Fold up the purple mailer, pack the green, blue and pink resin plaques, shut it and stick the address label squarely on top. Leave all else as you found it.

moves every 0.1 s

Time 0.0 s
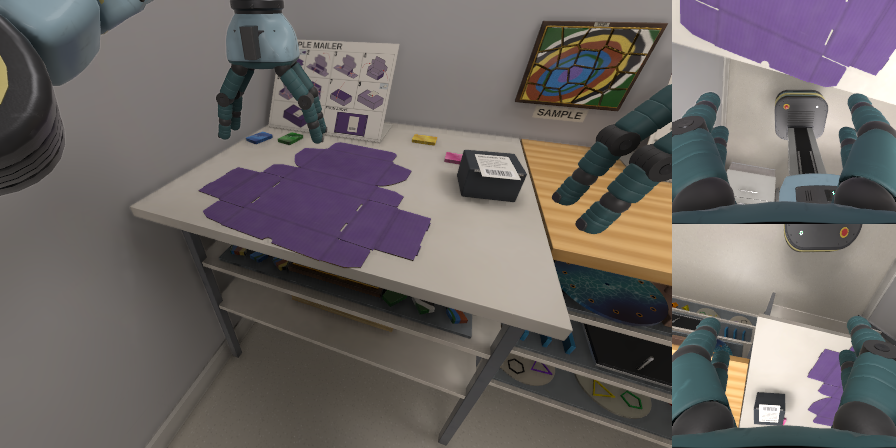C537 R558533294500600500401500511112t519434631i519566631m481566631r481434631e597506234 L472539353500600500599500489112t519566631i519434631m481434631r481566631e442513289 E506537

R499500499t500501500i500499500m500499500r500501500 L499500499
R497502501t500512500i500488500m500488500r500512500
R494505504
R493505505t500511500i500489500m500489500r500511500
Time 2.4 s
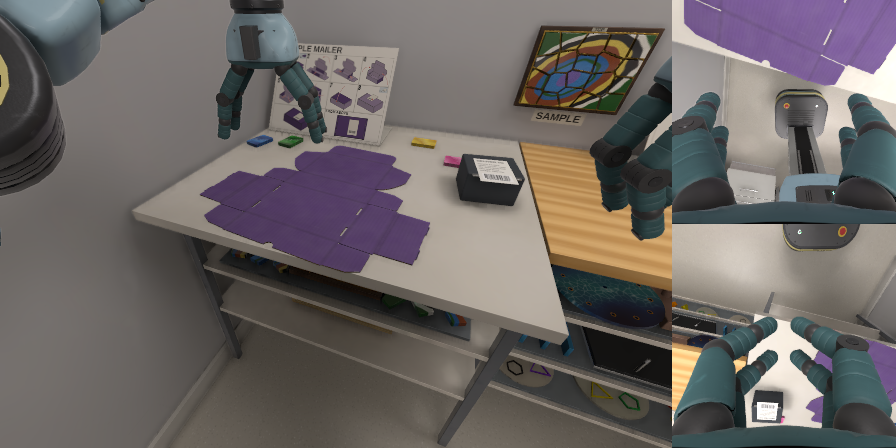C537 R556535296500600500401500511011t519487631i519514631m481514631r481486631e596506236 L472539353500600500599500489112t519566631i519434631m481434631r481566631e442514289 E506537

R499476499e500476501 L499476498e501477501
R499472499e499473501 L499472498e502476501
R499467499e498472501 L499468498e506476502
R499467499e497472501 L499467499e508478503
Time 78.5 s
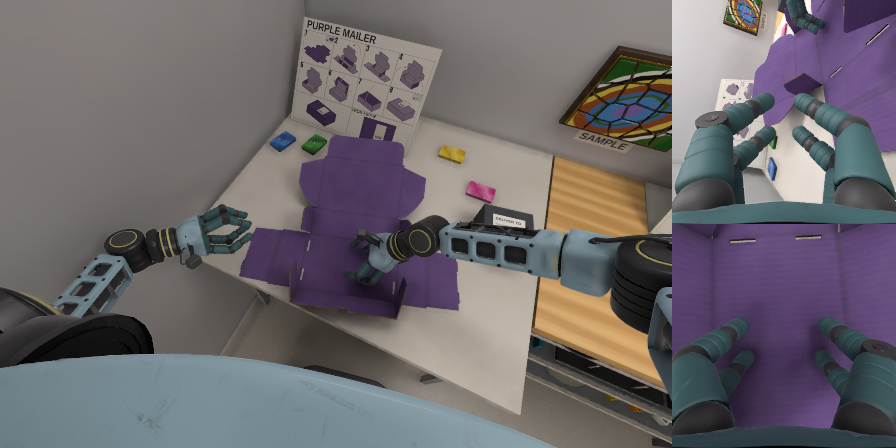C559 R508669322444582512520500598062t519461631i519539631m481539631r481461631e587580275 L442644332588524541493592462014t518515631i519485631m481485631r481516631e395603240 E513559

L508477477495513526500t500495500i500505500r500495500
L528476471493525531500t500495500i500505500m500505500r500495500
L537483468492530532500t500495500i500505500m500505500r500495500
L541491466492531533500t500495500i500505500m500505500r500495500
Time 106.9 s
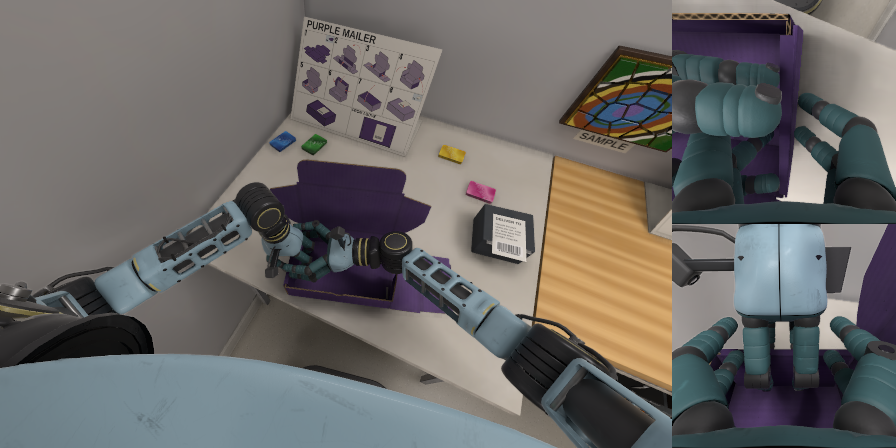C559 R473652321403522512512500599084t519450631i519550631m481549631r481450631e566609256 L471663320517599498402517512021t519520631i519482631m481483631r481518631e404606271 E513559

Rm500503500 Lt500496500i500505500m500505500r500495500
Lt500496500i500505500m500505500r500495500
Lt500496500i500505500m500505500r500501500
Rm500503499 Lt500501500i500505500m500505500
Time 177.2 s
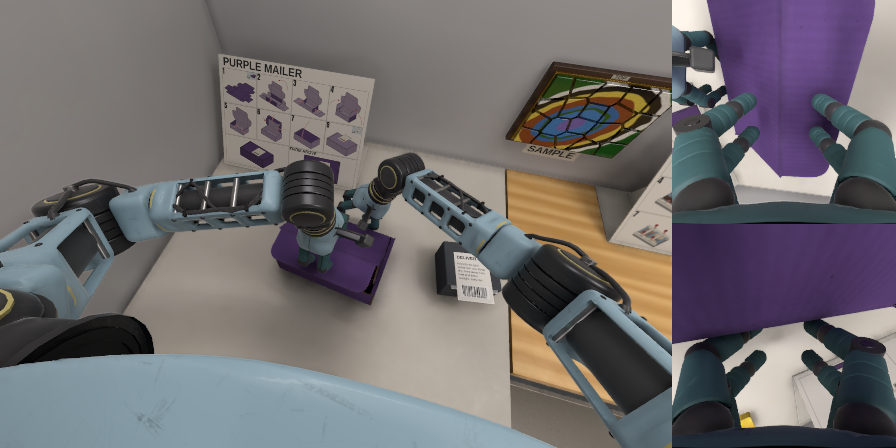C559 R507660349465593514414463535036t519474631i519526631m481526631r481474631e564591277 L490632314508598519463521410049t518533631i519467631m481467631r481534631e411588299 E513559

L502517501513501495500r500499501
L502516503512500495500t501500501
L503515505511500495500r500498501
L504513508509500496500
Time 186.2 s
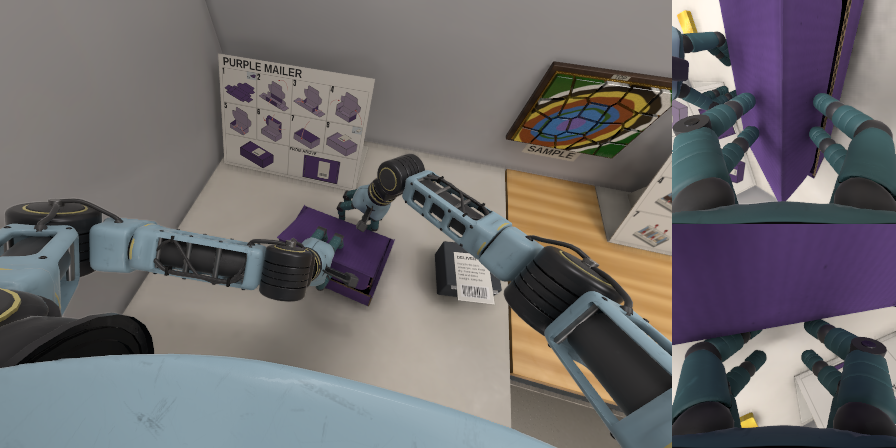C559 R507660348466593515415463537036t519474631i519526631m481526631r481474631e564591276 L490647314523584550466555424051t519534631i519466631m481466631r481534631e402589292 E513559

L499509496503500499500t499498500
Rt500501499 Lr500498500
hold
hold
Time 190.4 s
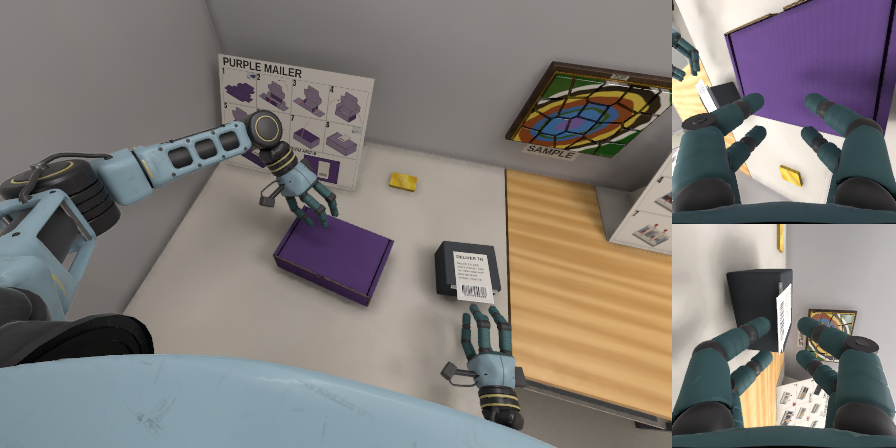C559 R568654285511518598502402517024t518480631i519520631m481520631r481480631e600591191 L486641337549580465435561546036t519526631i519474631m481474631r481526631e407580302 E513559

L499500499
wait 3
L499500499
hold
hold
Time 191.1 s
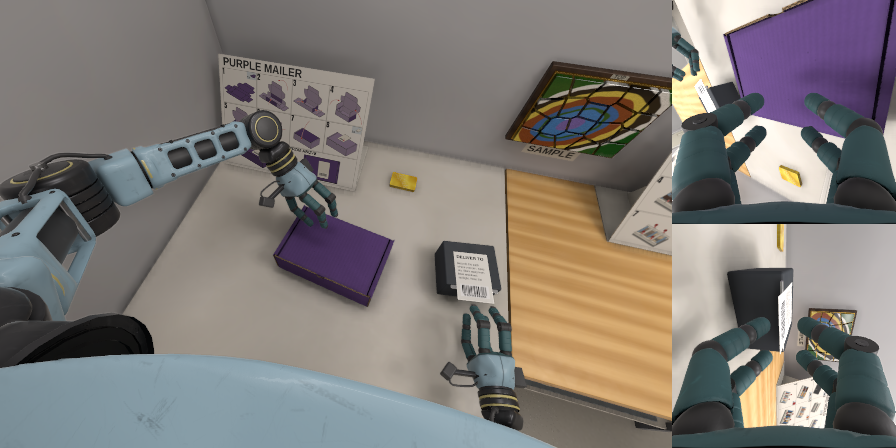C559 R568654285511518598502402517024t518480631i519520631m481520631r481480631e600592191 L486641337549580465435560546036t519526631i519474631m481474631r481526631e407580302 E513559

R499500499e502500504 L499500499
Re507499510
Re511498516
Re511498517
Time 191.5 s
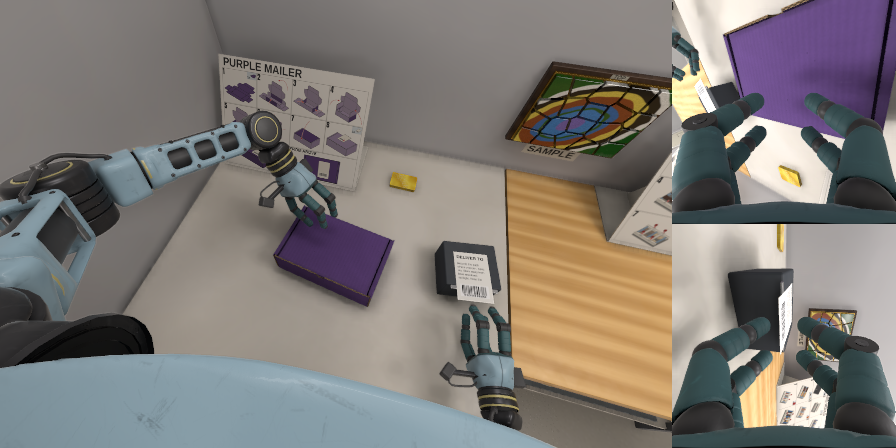C559 R568654285511518598502402517024t518480631i519520631m481520631r481480631e602591194 L486641337549580465435560546036t519526631i519474631m481474631r481526631e407580302 E513559

hold
hold
hold
hold
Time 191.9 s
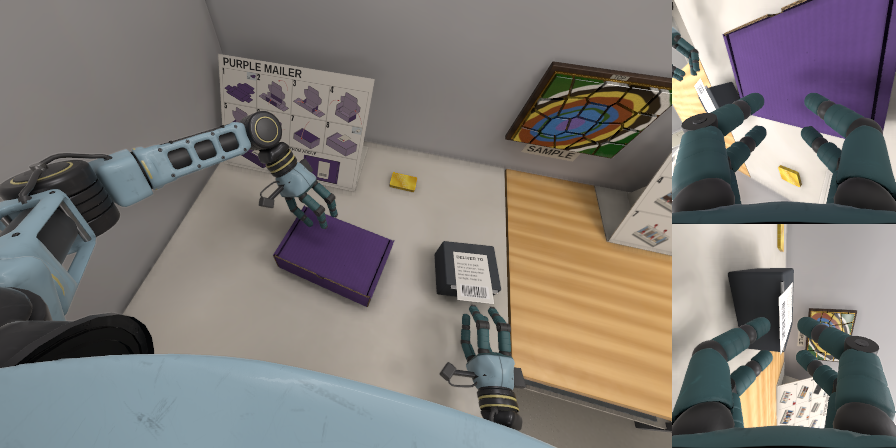C559 R568655284511518598502402517024t518480631i519520631m481520631r481480631e604591196 L486641337549580465435560546036t519526631i519474631m481474631r481526631e407580302 E513559

R501504509
R503509519t500505500i500496500m500495500r500505500
R504509527
R504505526t500505500i500496500m500495500r500505500
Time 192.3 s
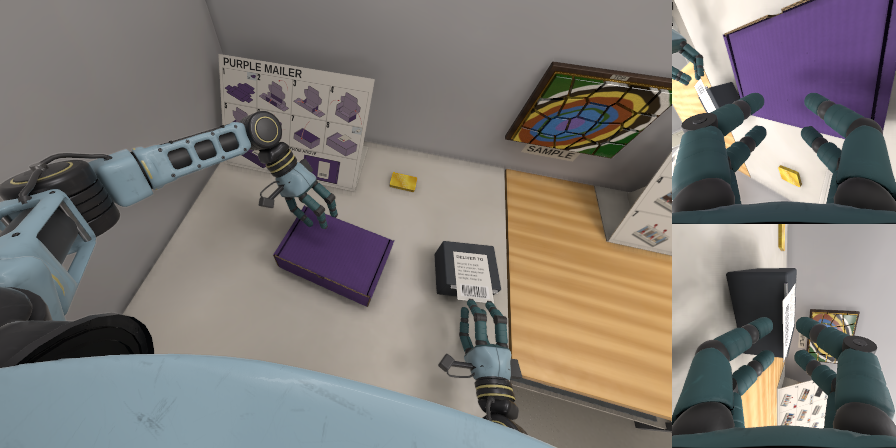C559 R569657290511517598502402517018t518483631i519518631m481517631r481483631e602594198 L486641337549580465435560546036t519526631i519474631m481474631r481526631e407580302 E513559

R503501518t500505500i500496500m500495500r500505500
R501499509t500505500i500496500m500495500r500505500
Rt500505500i500496500m500495500r500505500
Rt500505500i500496500m500495500r500505500
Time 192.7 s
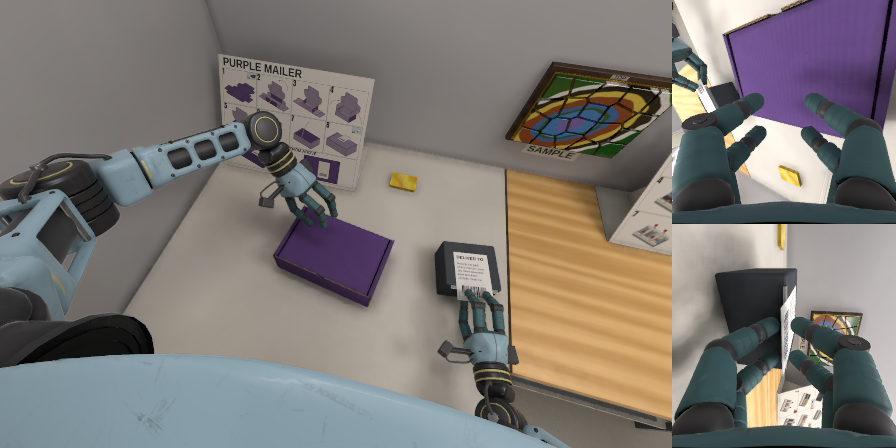C559 R570657294511517598502402517008t518489631i519513631m481512631r481488631e602595199 L486641337549580465435560546036t519526631i519474631m481474631r481526631e407580302 E513559

Rt500505500i500496500m500495500r500505500
Rt500505500i500496500m500495500r500505500
Ri500496500m500495500r500505500
Ri500496500m500499500
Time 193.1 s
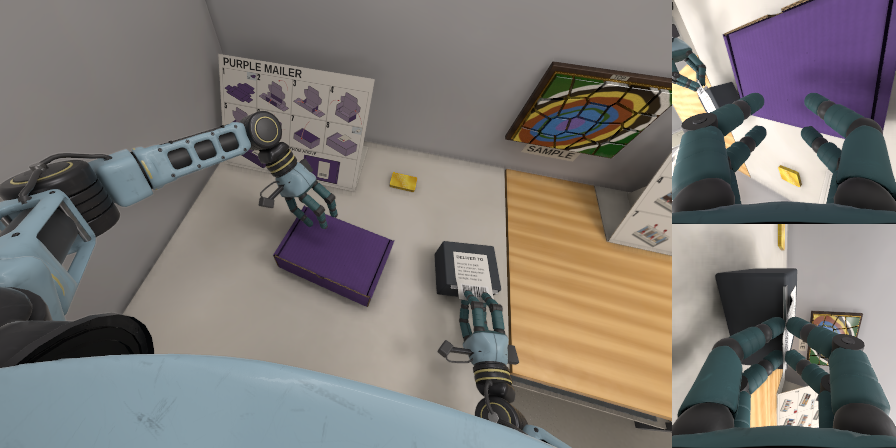C559 R570657294511518598502402518000t518494631i519510631m481508632r481493631e602595200 L486641337549580465435560546036t519526631i519474631m481474631r481526631e407580302 E513559

Rt500506497i500492497m500491496r500509496
Rt500517490i500476486m500475485r500524485
Rt500526482i500465473m500462471r500536471
Rt500527480i500462469m500460466r500538467
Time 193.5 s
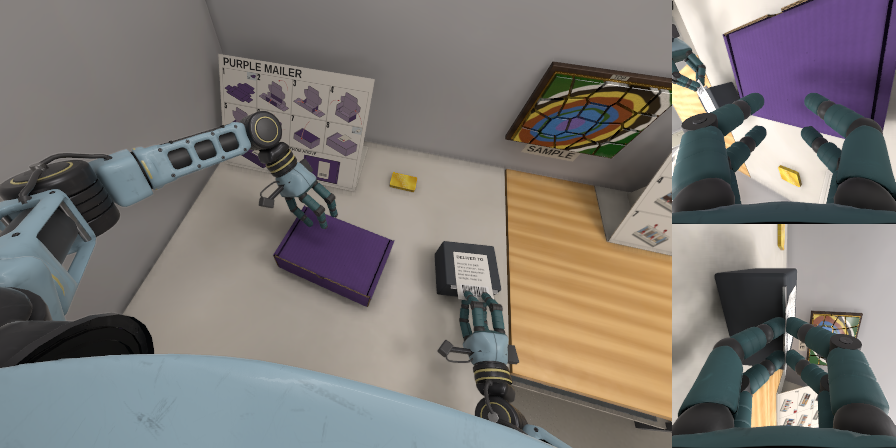C559 R570657294511517598502402517000t518496630i519507630m481507631r481495631e602595199 L486641337549580465435560546036t519526631i519474631m481474631r481526631e407580302 E513559

Rt500526481i500463470m500461467r500537468
Rt500525483i500464471r500536470
Re504499507
R499501498500500501500e511496518
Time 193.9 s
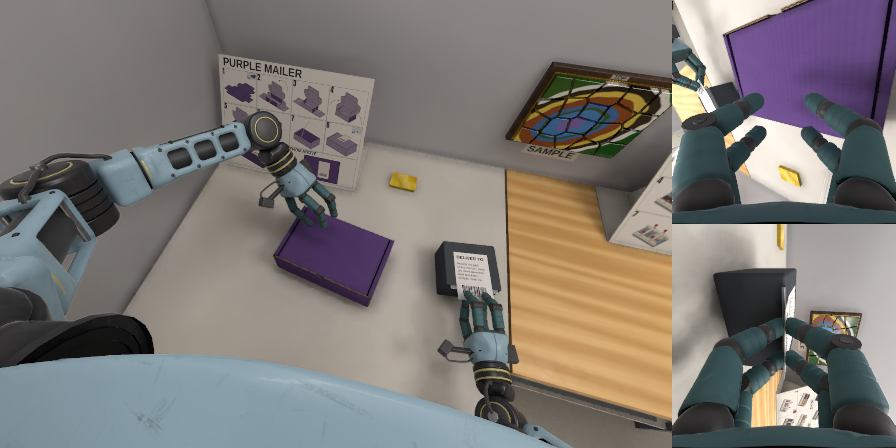C559 R570657295511517598502401517000t518497630i519507630m481506630r481496630e602595200 L486641337549580465435560546036t519526631i519474631m481474631r481526631e407580302 E513559

Re516494528
Re517493533
Re515492534
Re513492534
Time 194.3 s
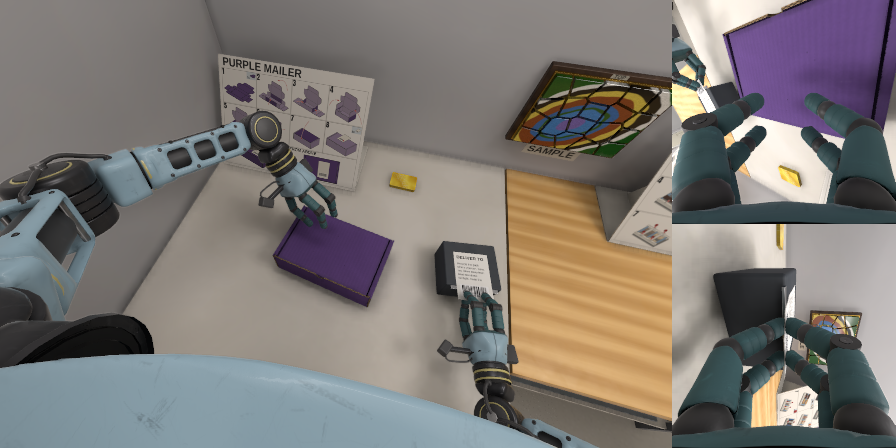C559 R569657294512517598502401517000t518497630i519507630m481506631r481496630e607593209 L486641336549580465435560546036t519526631i519474631m481474631r481526631e406580302 E513559

Re511492534
Re509493534
Re507493534
Re505493535
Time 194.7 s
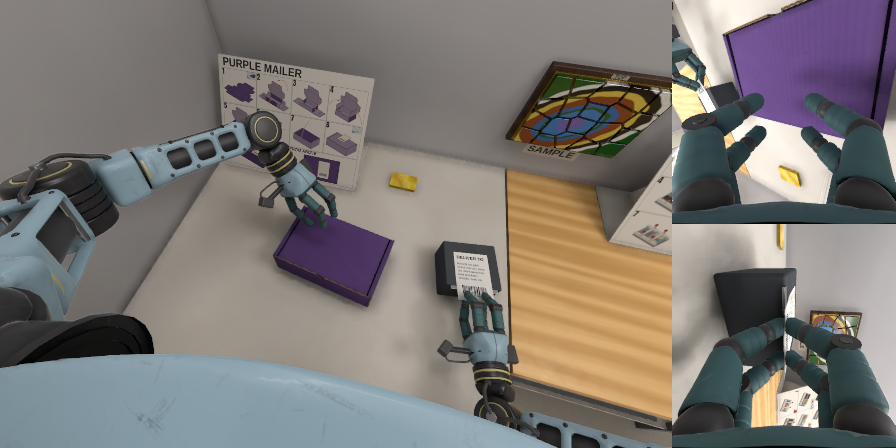C559 R570657294512517598502401517000t518497630i519507630m481506631r481496630e610591220 L486641336549580465435560546036t519526631i519474631m481474631r481526631e407580302 E513559

Re503492537
R499496498498500500500e504490529
R499489499496500500500e507486516
R500480500494500501500
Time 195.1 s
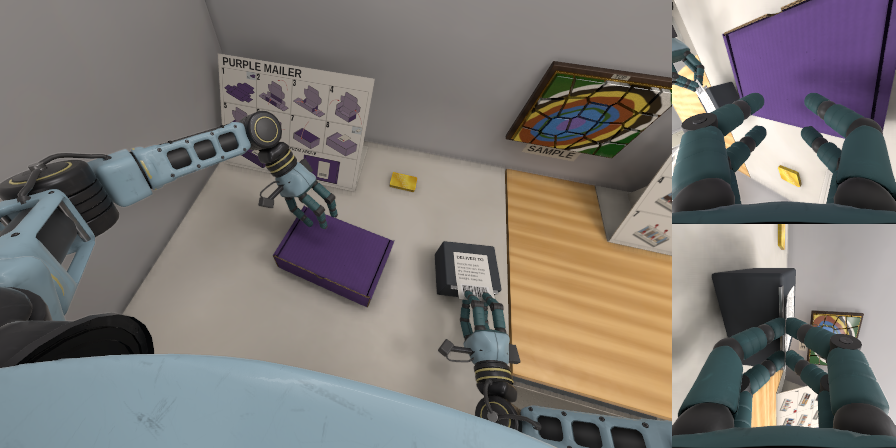C559 R570655294512519597502402519000t518497630i519507630m481506630r481496630e611587230 L486641336549580465435560546036t519526631i519474631m481474631r481526631e406580302 E513559

R500472502493500501500
R500464503492500501500
R500457504492500501500
R485461507494501501500
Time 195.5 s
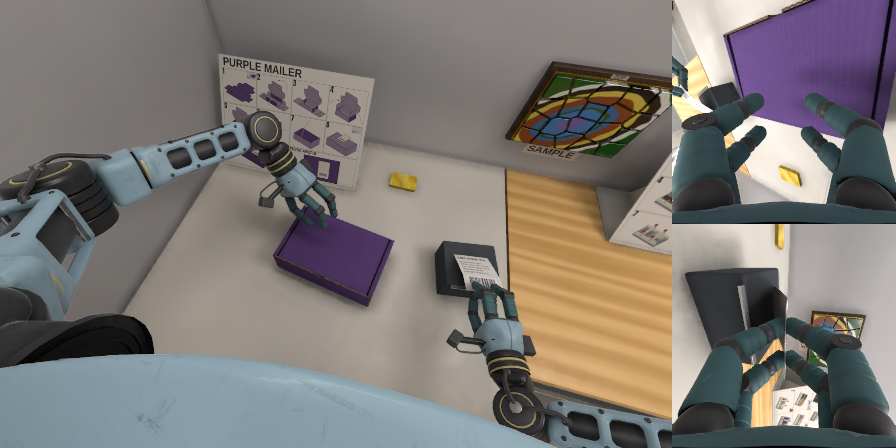C559 R570644296512529595503404529000t518497630i519507630m481506630r481496630e617578226 L486641337549580465435560546036t519526631i519474631m481474631r481526631e407580302 E513559

R461476511497504501500e491514521
R438491515499507500500e471544544
R426499517500509500500e455559553
R423502517500509500500e442560550
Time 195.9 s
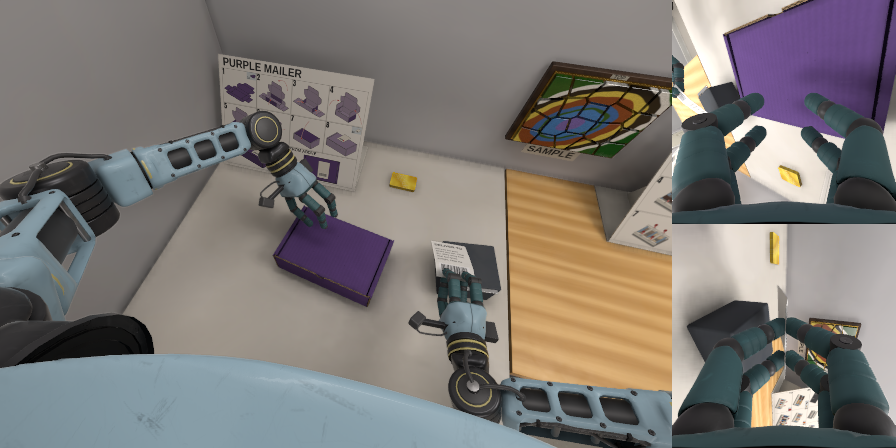C559 R551640301519531593506405530000t518497630i519507630m481506630r481496630e610587236 L486641336549580465435560546036t519526631i519474631m481474631r481526631e407580302 E513559

R422501516500509500500e433555543
R423501515500509500500e426548537
R423501515499509500500e421541530
R423501516499509501500e417535520
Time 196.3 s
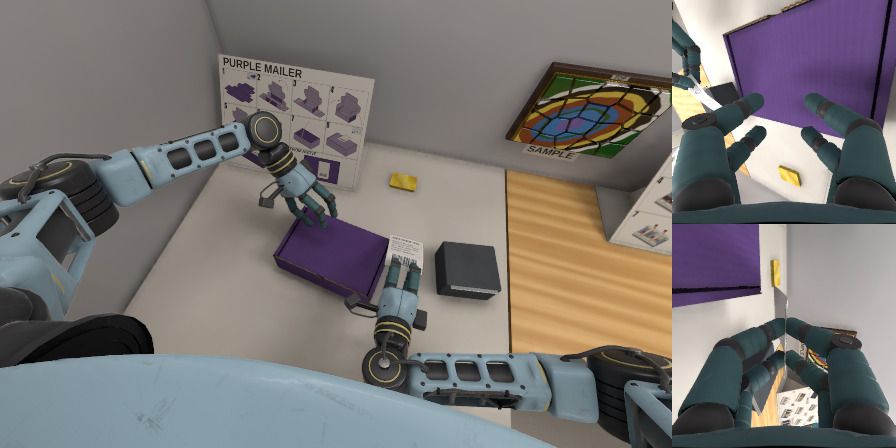C559 R526641306529530591509405529000t518497630i519507630m481506630r481496630e587605249 L486641336549580465435560546036t519526631i519474631m481474631r481526631e407580302 E513559

R423501517500509501500e414527514
R423501517500508501500e411518511
R423501517500508501500e409507509
R439500513500506501500
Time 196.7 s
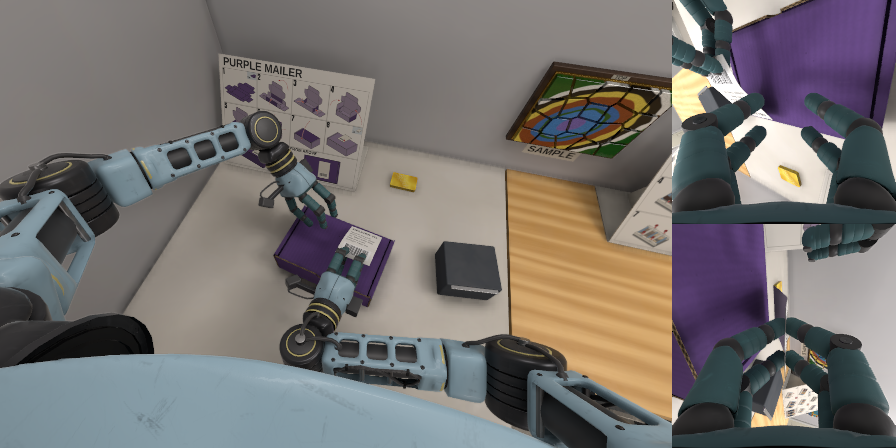C559 R501642312539530587512405528000t518497630i519507630m481506630r481496630e558612253 L486641336549580465435560546036t519526631i519474631m481474631r481526631e407580302 E513559

R463499507
hold
hold
R501500499
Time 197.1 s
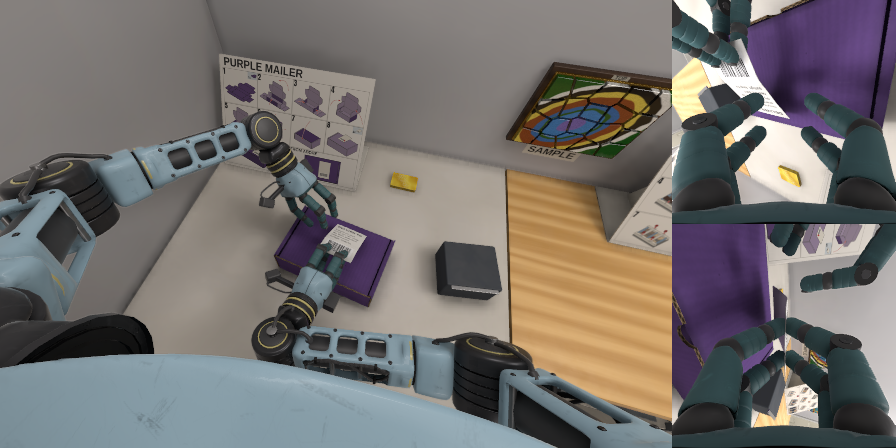C559 R495642314540531586513405528000t518497630i519507630m481506630r481496630e547611253 L486641336549580465435560546036t519526631i519474631m481474631r481526631e407580302 E513559

hold
R500500499500500500500
R500502499 L502500498
R501508500e499497505 L513501492
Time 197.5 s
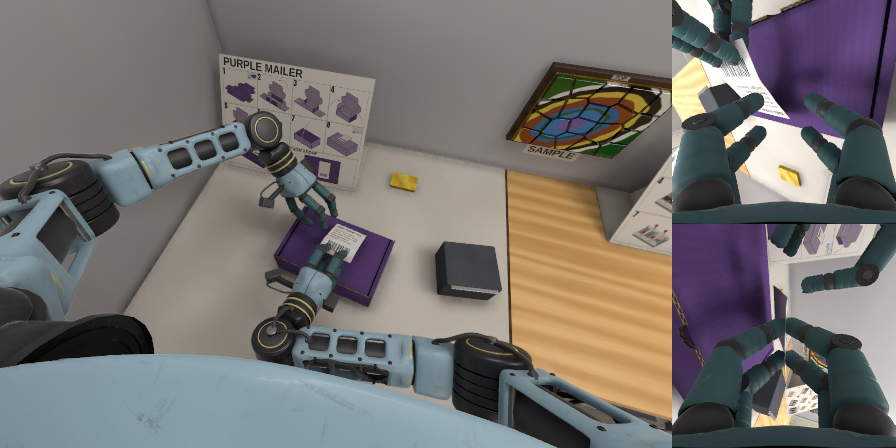C559 R494642314540531586513405528000t518497630i519507630m481506630r481496630e547611253 L487641336549580465435561546036t519526631i519474631m481474631r481526631e407580302 E513559

R502514500499500501500e498496507 L526502486
R501518498494500503500t500524484i500464470e500497505 L534503482
R499518496489500505500e501501499 L537505481
R498516495485500507500e503504493 L538511481
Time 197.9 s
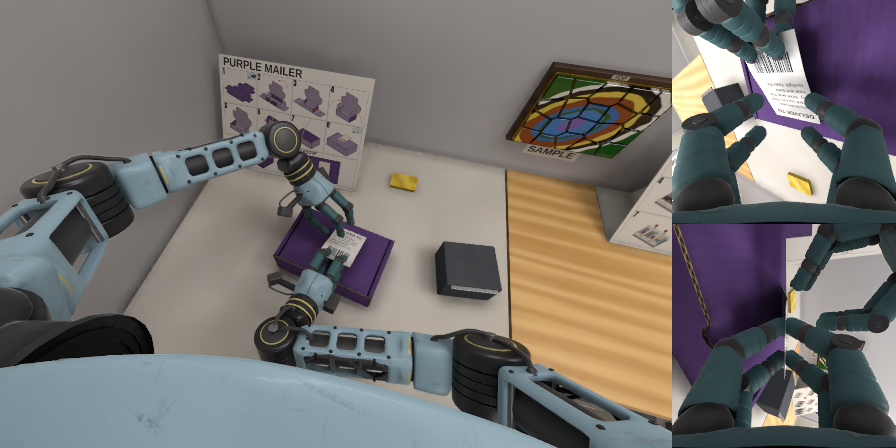C559 R494648313539538584516408535000t518497630i519506630m481506630r481496630e546611255 L497643331549580465435560546036t519526631i519474631m481474631r481526631e411582303 E513559

R499512496485500507500t500517490i500472481m500470480r500527481 L536518482
R501507498490500505500t500505498i500491496m500490496r500509496 L526523486
R502502500t500499500i500501500m500501500r500499500 L515523492501500500500
R502498502498500501500t500497500i500504500m500503500r500497500 L506516496
